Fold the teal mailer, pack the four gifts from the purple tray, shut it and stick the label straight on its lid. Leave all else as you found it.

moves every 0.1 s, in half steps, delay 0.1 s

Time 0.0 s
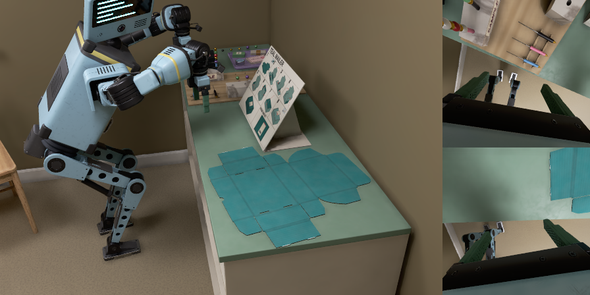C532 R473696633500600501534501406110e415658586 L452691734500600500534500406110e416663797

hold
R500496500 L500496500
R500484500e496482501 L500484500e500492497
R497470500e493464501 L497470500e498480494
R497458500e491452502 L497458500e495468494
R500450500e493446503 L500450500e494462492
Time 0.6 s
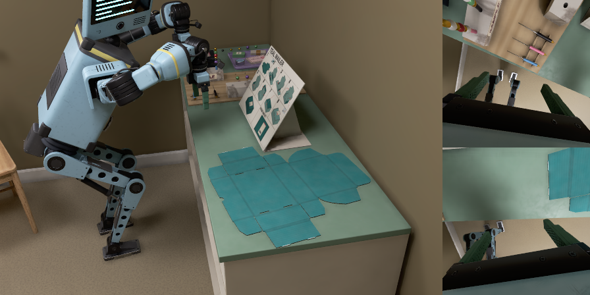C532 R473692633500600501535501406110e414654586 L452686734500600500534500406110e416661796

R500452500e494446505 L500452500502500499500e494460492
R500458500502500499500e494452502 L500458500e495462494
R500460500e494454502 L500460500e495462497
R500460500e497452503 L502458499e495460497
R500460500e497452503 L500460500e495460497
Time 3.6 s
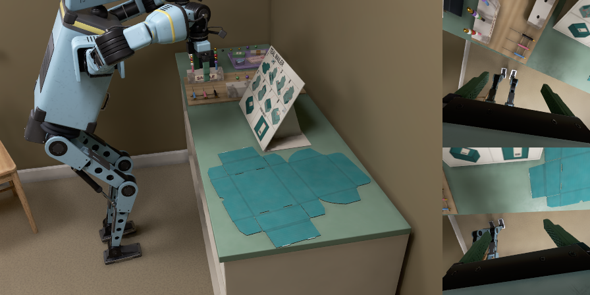C532 R476661623500600500534501406110e414616579 L456655723500600500533500406110e416630783

B501479497
B501478497
R502500499 B501477497
B500475497
B500473497
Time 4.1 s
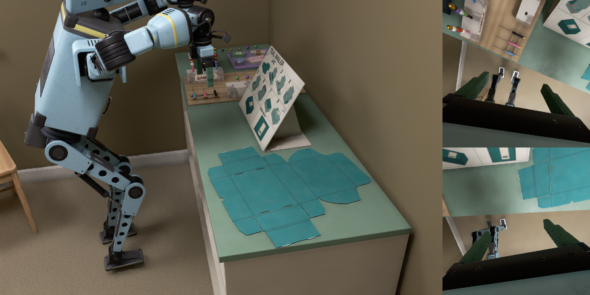C532 R480661610500600500533501405110e417616568 L461655711500600500532500405110e421630772

B501472496
B501471496
B501470496
B501468496
B500467496
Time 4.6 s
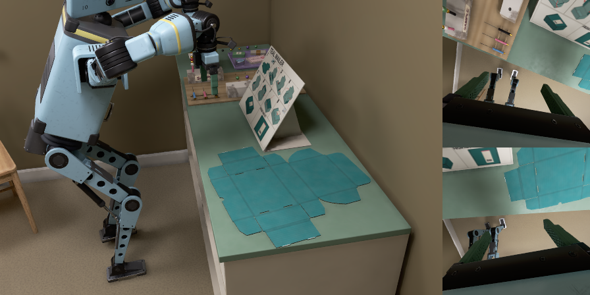C532 R484661593500600500531501405110e420616552 L467655694500600500530500405110e427630756

B500466496
B501465496
B501464495
B501464495
B501463495
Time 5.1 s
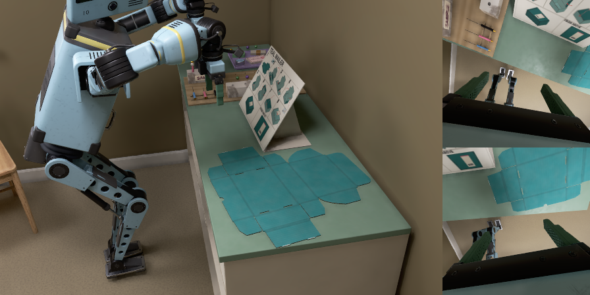C532 R489661573500600500530501404110e424616533 L473655675500600500529500404110e434630737

B501462495
B501461495
B501461495
B500460495
B500460495
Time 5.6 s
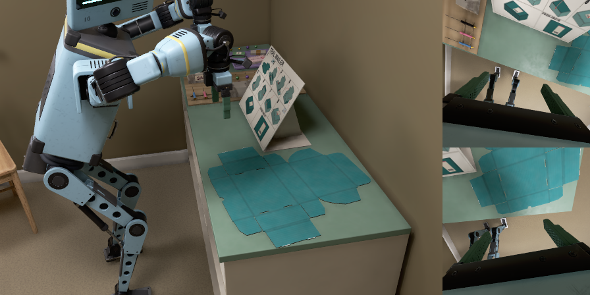C532 R494661551500600501528501404110e428616513 L480655652500600500527500404110e442630716

B501459495
B501459495
B501459495
B501459495
B501459494
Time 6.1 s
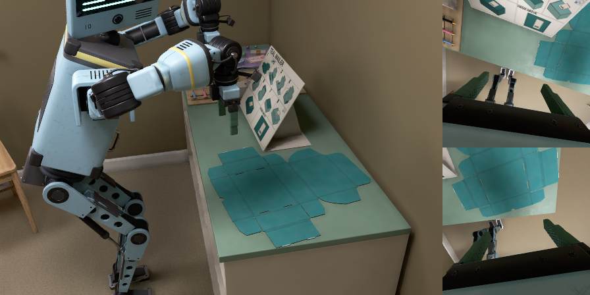C532 R498661527500600501526501403110e432616490 L487655629500600500525500403110e450630693

B501459494
B501459495
B501459495
B501460495
B501460495
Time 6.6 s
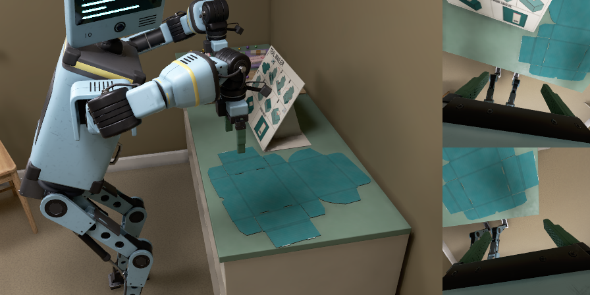C532 R503661503500600501524501403110e436616467 L493655605500600500523500403110e458630670

B500460495
B500461495
B501462495
B501462495
B501463495
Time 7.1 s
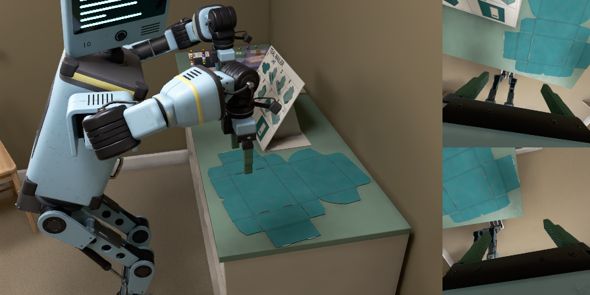C532 R506660480500600501522501402110e439616446 L498655582500600500521500402110e465630648

B501464495
B501464495
B501465496
B501466496
B500468496
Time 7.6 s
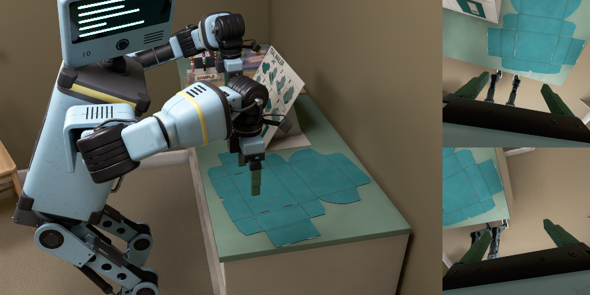C532 R509661459500600501520501402110e441616425 L503655561500600500520500402110e471630627

B500469496
B501470496
B501471496
B501473496
B500474497
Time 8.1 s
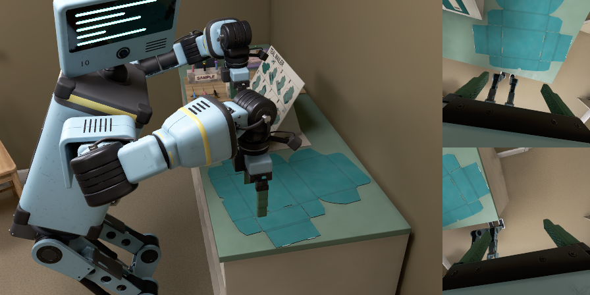C532 R511661441500600501519501402110e443616408 L507655543500600500518500402110e475630610

B500475497
B501477497
B501478497
B500480498
B500481498
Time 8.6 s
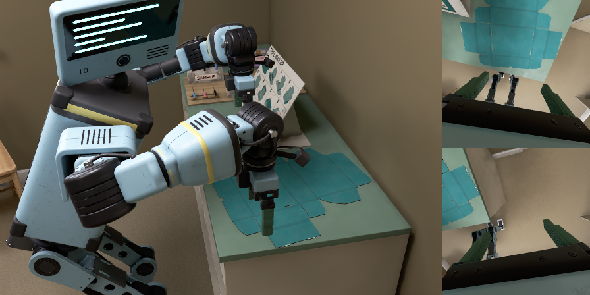C532 R513661427500600501518501402110e444616395 L510655530500600500517500401110e479630596

B501483498
B501485498
B500487498
B500488498
B500489498
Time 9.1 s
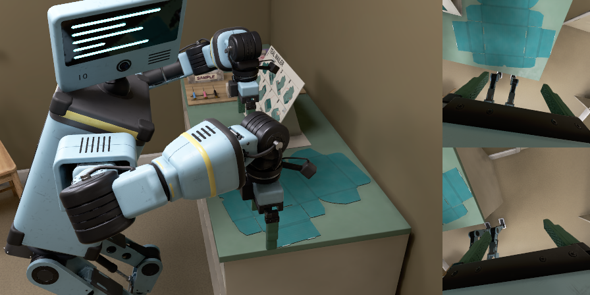C532 R514661418500600501517501401110e445616386 L511655520500600500516500401110e481630586

B500491499
B500494499
B500496500
B500497500
hold
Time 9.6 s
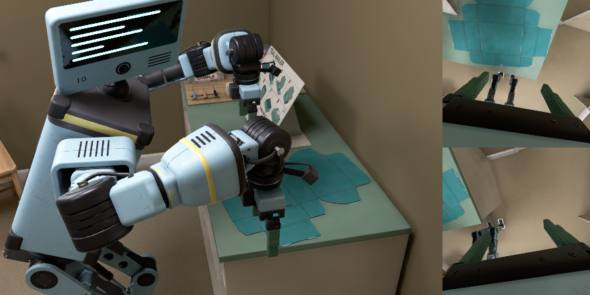C532 R514661414500600501517501401110e445616381 L512655516500600500516500401110e482630582

hold
hold
hold
hold
L500500497
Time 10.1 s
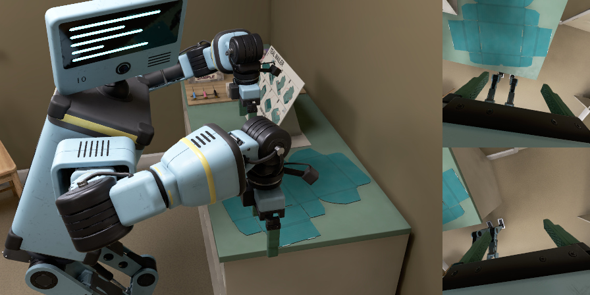C532 R514660414500600501517501401110e445616381 L512655516500600500516500401110e482630581

L498502494496498501500
L497504490491496502500
L497504487490494503500e499502508
L493504482488492504500e498496510
L492504478485490507500e501504507
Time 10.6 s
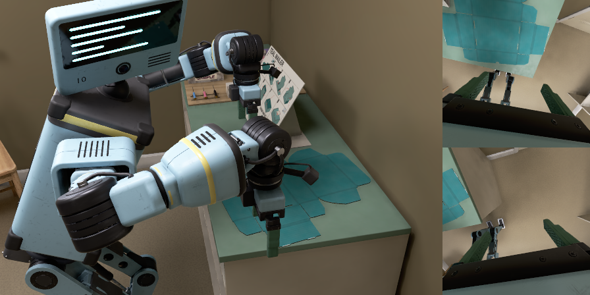C532 R514661414500600501517501401110e445616381 L511656514498600494519494402110e482631582

L491504473481490508500e502508509
L490504469479488509500e500508513
L488502466476484512500e500508516
L485500463473482514500e499506518
L484496461471480518500e501512517
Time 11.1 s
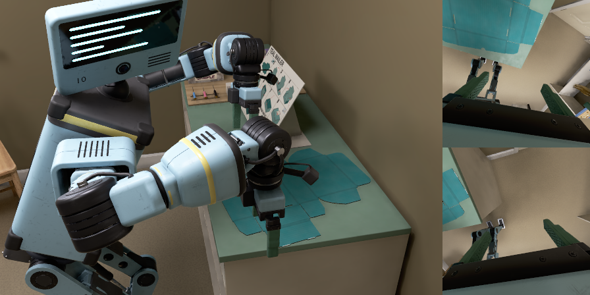C532 R514661414500600501517501401110e445616381 L508657506492596474533478408110e482632585

L482490458471476521500e499510518
L483486457468474524500e499510521
L482480455466472528500e497508525
L483474457465470533500e499516524
L484468459465468539500e497518525
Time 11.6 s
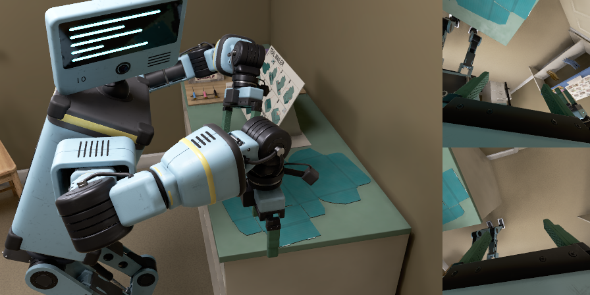C532 R514661414500600501517501401110e445616381 L503653494482581444560464428110e482634590

L489462460464468542500e499516527
L494456464462466546500e497514528
L499450467462464551500e497518528
L507446477464462557500e495516529
L515442483465462562500e496514527
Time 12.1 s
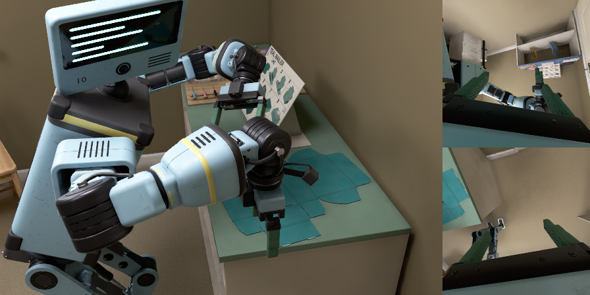C532 R514661414500600501517501401110e445616381 L502641484477547415591479464110e482638597

L525440490463462566500e496520527
L537446498463462569500e496522527
L546446506463464571500e493518529
L558452518462464577500e491516530
L568462527462462580500e491520530
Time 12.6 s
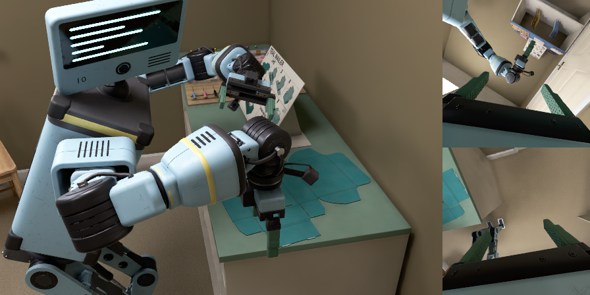C532 R514661414500600501517501401110e445616381 L511626483494505400593536496110e480643604

L576474536463462581500
L582486547461464583500
L586500556461464583500
L588520565461462583500
L586536572461460583500
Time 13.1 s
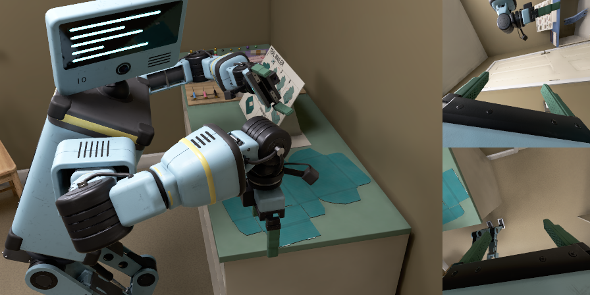C532 R514660414500600501517501401110e445616381 L533622496536481409541591497110e477648612

L581554578461460583500
L573568585462458580500e486518527
L564582589462456577500e486514524
L550596591465456575500e485512525
L537604594465454572500e483512527
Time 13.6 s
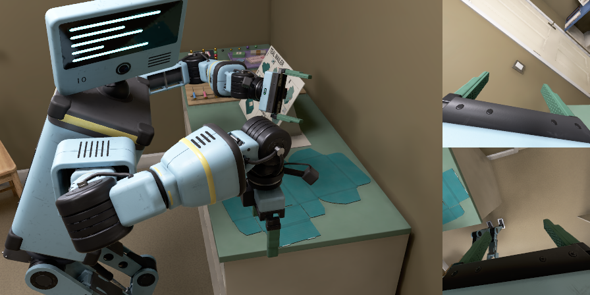C532 R514660414500600501517501401110e445616381 L553640518577496437475590464110e473653620

L521612596468452569500e485512523
L505616596472450567500e483512524
L493616596473448563500e485512520
L483604593475448559500e485508520
L477590593477446557500e489506514
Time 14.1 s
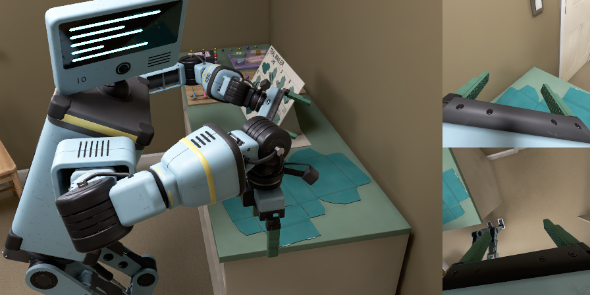C532 R514661414500600501517501401110e445616381 L555670544589536472456550425110e469656626

L475566590477446554500e492502509
L473546581476448550500e493498508
L468536572478450546500
L465528562481456544500
L460520553483460542500
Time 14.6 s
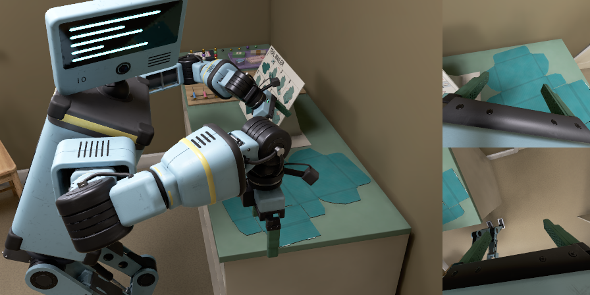C532 R514661414500600501517501401110e445616381 L547686566569572499483515402110e466657630

L456516544485464538500
L455512536488466536500
L455508531489470534500
L456504525490474532500
L458502521491478528500
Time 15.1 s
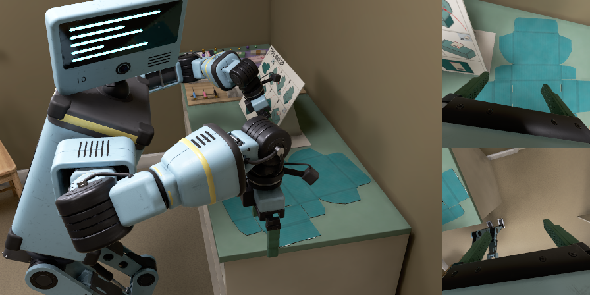C532 R514661414500600501517501401110e445616381 L535689577539592506513501401110e465656631

L461500519494482525500
L466498515495486522500
L470496511497488518500
L476496509497490515500
L482496507497492513500e500506500
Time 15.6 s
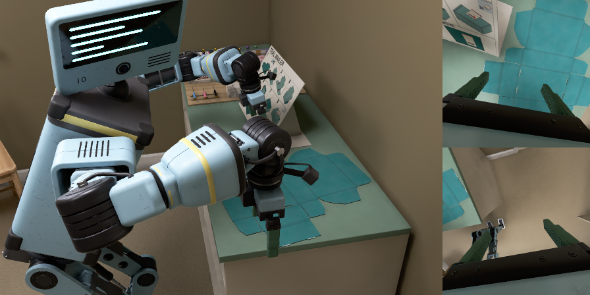C532 R514661414500600501517501401110e445616381 L525689581519598505527500404110e463656633

L487498506499494508500
L491500502499498506500
hold
L500500500500500500500
hold
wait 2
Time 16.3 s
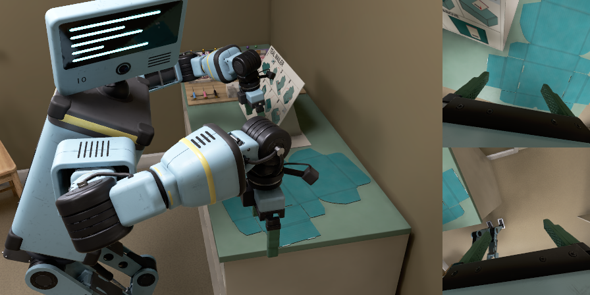C532 R514661414500600501517501401110e445616381 L523689582513599504530500405110e463656633

R499502498
R497506497503500500500
R493510495506502501500
R491516492508502501500e490518488
R489520493511502501500e486522486
R488524494514502501500e486530483
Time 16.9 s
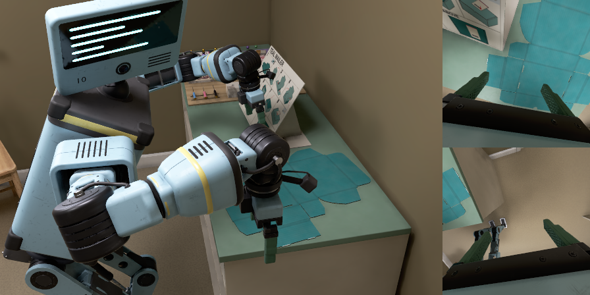C532 R513663412499600505516505401110e444619379 L523689582513599504530500405110e463656633

R486532496515502503500e486540480
R486536501518500503500e488546479
R485540507521498504500e491556479
R489544514524498504500e492560481
R490548523525496506500e497564484
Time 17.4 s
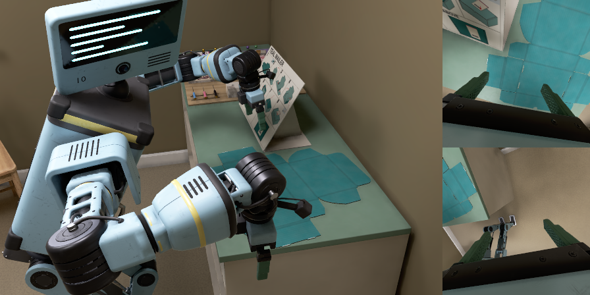C532 R509672413497597522515523404110e440630373 L523689582513599504530500405110e463656633

R494550533525494506500e506570488
R497550544527494504500e511576491
R503548552525492503500e522578498
R509548559524490504500e534582504
R516548567522492505500e541584513
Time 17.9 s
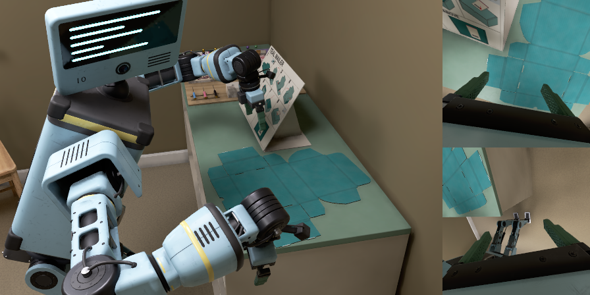C532 R508685424491589545520545413110e442649371 L523689582513599504530500405110e463656633

R526540577519492505500e554576523
R533540582514492504500e565570532
R539534589510492502500e575562542
R541530593505492503500e580552551
R544524596500492503500e583540559
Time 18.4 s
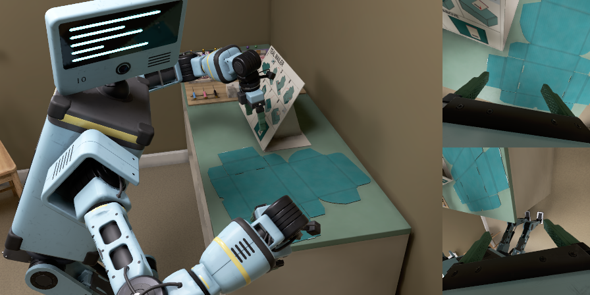C532 R516696446483582555524558422110e458670378 L523689582513599504530500405110e463656633

R545518600494492499500e584526566
R543512601489494499500e583514571
R542506600485494497500e582500576
R540502597483496495500e576490578
R539496592481498492500e568480578
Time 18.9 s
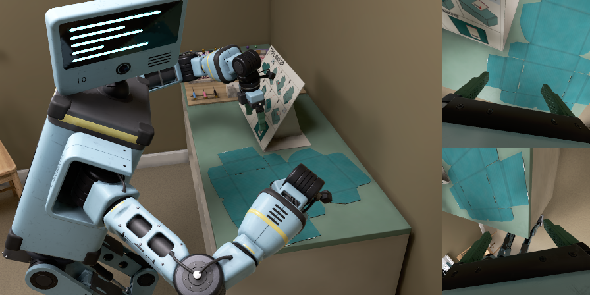C532 R528700473479586546530551419110e481676397 L523689582513599504530500405110e463656633

R538492585478500489500e561472579
R534488578476502486500e554468577
R532484572476502483500e546462573
R530484566478504482500e539460571
R529480559479506484500e531460567
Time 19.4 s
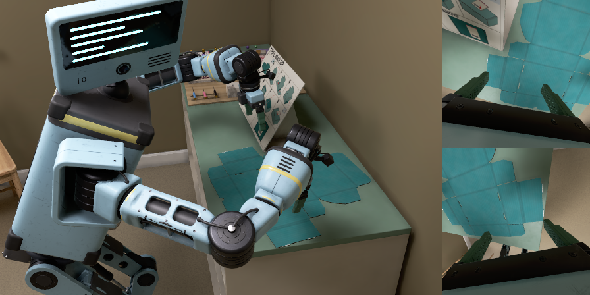C532 R537697495490596527534529410110e498668419 L523689582513599504530500405110e464657633

R526480551479506484500e525462562
R522478544481504482500e518462555
R519478536483504483500e512464544
R517480530487504484500
R513484526490504488500
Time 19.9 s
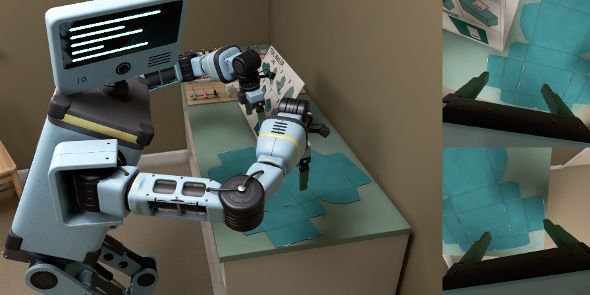C532 R543691507506599510532507406110e504657435 L523689582513599504530500405110e463656633

R509488518492502491500
R506490511495502494500
R502494506
R501498502499500498500
hold
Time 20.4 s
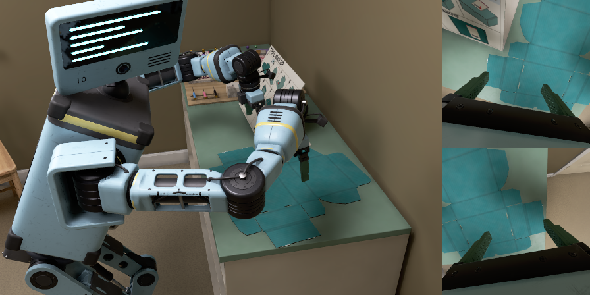C532 R545689511513599504530500405110e505654441 L523689582513599504530500405110e463656633

hold
R513530516502486499460 L519530495500486500460
R527562530502472499460 L538560490500472500460
R533578535500468500460e502528534 L548576489500466500460
R535574534500468500460e502524537 L548572489500466500461
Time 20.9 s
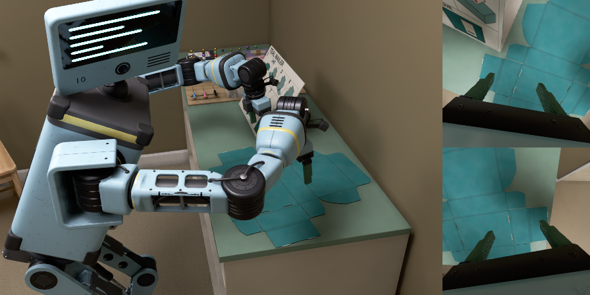C532 R549697515513599506543500410088e506657444 L528697580512599506543500410082e466659630

R532572533500466500470e500526541 L545570489500466500500
R529574533500466500500 L542572489500468500500
R530568530502468499500 L541568490500468497500
R524570527502470499500 L535570492500470497500
R517578517502480499500 L526576494499480498500
